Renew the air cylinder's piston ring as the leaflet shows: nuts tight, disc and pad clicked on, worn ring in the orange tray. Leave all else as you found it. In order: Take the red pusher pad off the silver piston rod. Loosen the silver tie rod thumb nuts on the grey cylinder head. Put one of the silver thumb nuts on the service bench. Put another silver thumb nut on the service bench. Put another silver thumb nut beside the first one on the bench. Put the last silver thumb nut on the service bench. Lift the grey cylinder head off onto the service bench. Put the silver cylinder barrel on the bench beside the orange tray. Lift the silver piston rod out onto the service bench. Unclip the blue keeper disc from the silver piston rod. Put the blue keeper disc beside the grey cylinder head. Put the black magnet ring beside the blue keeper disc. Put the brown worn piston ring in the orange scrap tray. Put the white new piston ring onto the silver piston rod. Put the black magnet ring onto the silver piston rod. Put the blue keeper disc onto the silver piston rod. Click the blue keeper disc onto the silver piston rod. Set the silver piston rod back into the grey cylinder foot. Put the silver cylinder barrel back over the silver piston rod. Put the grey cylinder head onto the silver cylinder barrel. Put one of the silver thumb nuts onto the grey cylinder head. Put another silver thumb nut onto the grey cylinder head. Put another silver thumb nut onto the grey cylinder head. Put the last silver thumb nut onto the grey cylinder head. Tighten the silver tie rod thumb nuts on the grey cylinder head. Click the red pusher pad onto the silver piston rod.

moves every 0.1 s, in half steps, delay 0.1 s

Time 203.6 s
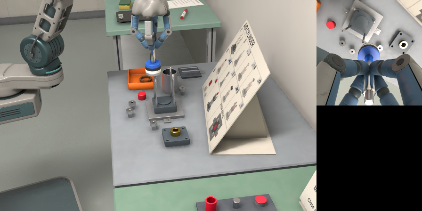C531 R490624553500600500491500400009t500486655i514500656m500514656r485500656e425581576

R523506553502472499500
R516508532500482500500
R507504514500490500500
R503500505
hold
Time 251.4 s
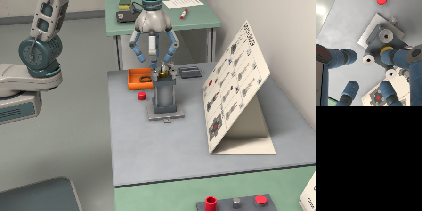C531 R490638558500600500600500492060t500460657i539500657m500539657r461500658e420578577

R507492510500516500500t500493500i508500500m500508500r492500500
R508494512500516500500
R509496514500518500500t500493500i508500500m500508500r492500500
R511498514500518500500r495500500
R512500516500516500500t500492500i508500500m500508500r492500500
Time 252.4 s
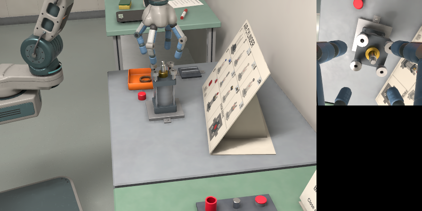C531 R495637564500600500591500460098t500441657i558500657m500558658r442500658e426581581

R503528510500524500500t500493500i507500500m500507500r493500500e533524555
R498536505498526501500m500505500e527528547
R497536499497522499500t500498500i503500500m500503500r497500500e524528535
R496536497498512501500e518528527
R497536499498504501500t500504500i495500500m500496500r504500500e518530523
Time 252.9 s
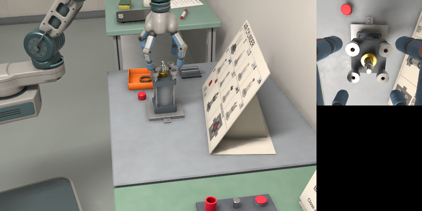C531 R496643566501600501580500440113t500433657i566500658m500566658r434500658e434588592

R497536499t500508500i489500500m500489500r511500500
R500528500t500503500i496500500m500496500r504500500
R500514500t500498500i502500500m500502500r498500500
Ri504500500
Ri504500500m500504500
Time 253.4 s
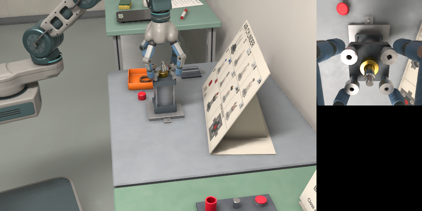C531 R496650566501600500579500439105t500438657i562500658m500562658r438500658e438594596

Ri502500500m500501500
R500500500500494500500t500507500i494500500m500494500r506500500
R501500502500462500500t500513500i488500500m500489500r511500500
R501500502500434500500m500489500r511500500
R501500502500444500500t500501500i499500500m500500499r500500499
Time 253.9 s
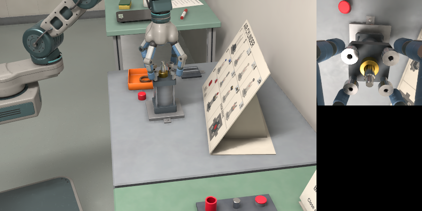C531 R496651566500600500586500448102t500440657i561500658m500561658r439500658e438595596

R500500500500480500500t500501500i497500500m500497500r503500500
R500500500500534500500t500508499i487500498m500487498r513500498
R500500500500580500500t500513499i482500498m500482498r518500498
R500500500500602500500t500508499i489500498m500488498r512500498
R499500498500602500500t500502500i498500500m500497500r505500500
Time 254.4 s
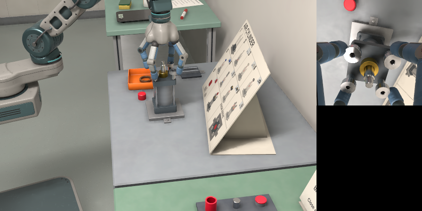C531 R496651566500600500585500448098t500442657i557500658m500559658r440500658e438595597

R499500498500566500500t500495500i505500500m500503500r497500500
R500500500500516500500t500490500i509500500m500508500r492500500
R501500502500464500500t500492500m500508500
R501500502500424500500t500507500i493500500m500493500r507500500
R498500501500406500500t500512500i488500500m500488500r512500500
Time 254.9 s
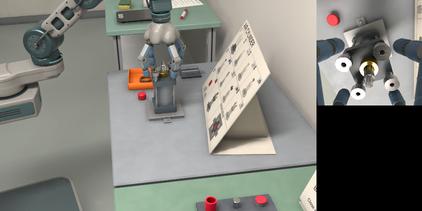C531 R496651566500600500561500420107t500436657i563500658m500563657r437500657e439595596

R498500501500408500500t500512500m500488500r506500500
R501498502500436500500t500501500i498500500m500497500r503500500
R500498500500478500500t500502499i494500499m500492499r509500499
R502500499500534500500t500505499i490500498m500489498r514500498
R500500500500580500500t500515498i480500496m500480496r522500496
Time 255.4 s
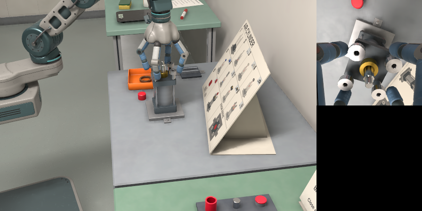C531 R496651566500600500596500470092t500444658i554500658m500555658r443500658e436594597

R500500500500604500500t500511499i487500498m500487498r516500498
R499502498500604500500t500503500i498500500m500496500r507500500
R497500495500568500500t500494500i507500500m500503500r499500500
R497500499500518500500t500489500i510500500m500507500r492500500
R498500501500464500500i510500500m500509500
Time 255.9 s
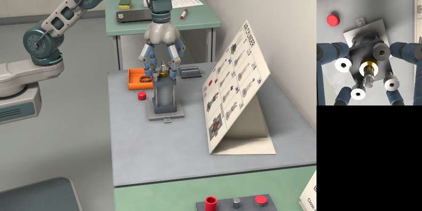C531 R496651566500600500552500415092t500444657i555500657m500556657r444500657e439595596

R501500502500424500500t500508500i493500500m500493500r507500500
R500500500500406500500t500512500i488500500m500488500r512500500
R501500502500408500500t500512500
R501500502500436500500t500501500i497500500m500497500r503500500
R500500500500478500500t500503499i494500499m500493499r508500499
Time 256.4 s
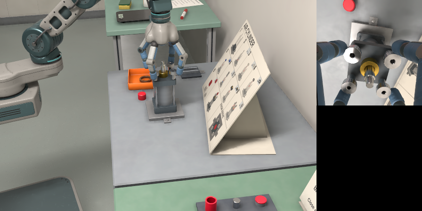C531 R496651566500600500592500460095t500443658i557500658m500558658r441500658e437595597

R500500500500534500500t500506499i490500498m500489498r513500498
R500498500500580500500t500515497i480500496m500480496r521500496
R500498500500604500500t500511499i487500498m500486498r516500498
R499500498500604500500t500502500i497500500m500495500r507500500
R498500496500568500500t500494500i507500500m500503500r499500500
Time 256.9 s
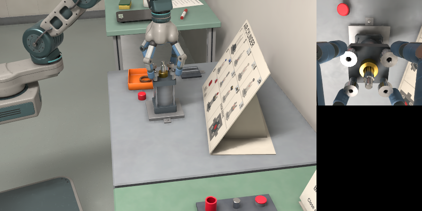C531 R496651566500600500574500433098t500443657i556500657m500560657r438500658e438594597

R499500498500518500500t500489500i510500500m500507500r492500500
R500500500500464500500i511500500m500509500
R500500500500424500500t500508500i493500500m500493500r507500500
R498500501500406500500t500513500i488500500m500488500r512500500
R499500503500408500500
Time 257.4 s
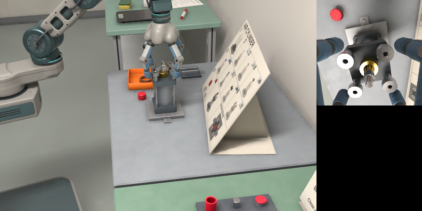C531 R496651566500600500573500431106t500438657i563500658m500562658r438500658e438595596

R501498502500436500500t500501500i498500500m500496500r503500500
R502498499500476500500t500502500i494500499m500491499r509500499
R501500502500534500500t500506499i490500498m500488498r513500498
R500500500500580500500t500515498i480500496m500480496r521500496
R498500501500604500500t500511499i487500498m500487498r515500498
